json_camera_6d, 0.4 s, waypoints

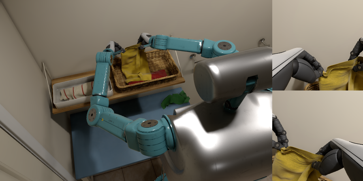R 22 -252 1188, -36 39 84, -16 -92 36, 0, tips 16 43 122, 22 54 126, 6 53 124. L -86 -226 1172, 51 9 86, 45 82 -36, 0, tips 16 -46 122, 22 -55 125, 6 -50 123. Base. Camera 1386, -3 -61 -79
{"right": {"position": [0.022, -0.252, 1.188], "rotation": [-0.917, 0.006, -0.398, -0.161, -0.919, 0.359], "gripper": 0.000, "thumb": [0.016, 0.043, 0.122], "index": [0.022, 0.054, 0.126], "middle": [0.006, 0.053, 0.124]}, "left": {"position": [-0.086, -0.226, 1.172], "rotation": [0.736, -0.563, -0.376, 0.446, 0.821, -0.357], "gripper": 0.000, "thumb": [0.016, -0.046, 0.122], "index": [0.022, -0.055, 0.125], "middle": [0.006, -0.050, 0.123]}, "base": [0.000, 0.000, 0.000]}

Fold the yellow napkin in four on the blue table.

{"right": {"position": [0.027, -0.259, 1.143], "rotation": [-0.917, 0.007, -0.399, -0.190, -0.886, 0.422], "gripper": 0.000, "thumb": [0.020, 0.075, 0.104], "index": [0.019, 0.028, 0.112], "middle": [0.005, 0.042, 0.118]}, "left": {"position": [-0.083, -0.232, 1.128], "rotation": [0.735, -0.565, -0.376, 0.406, 0.810, -0.423], "gripper": 0.000, "thumb": [0.020, -0.075, 0.105], "index": [0.019, -0.030, 0.112], "middle": [0.005, -0.042, 0.118]}, "base": [0.000, 0.000, 0.000]}
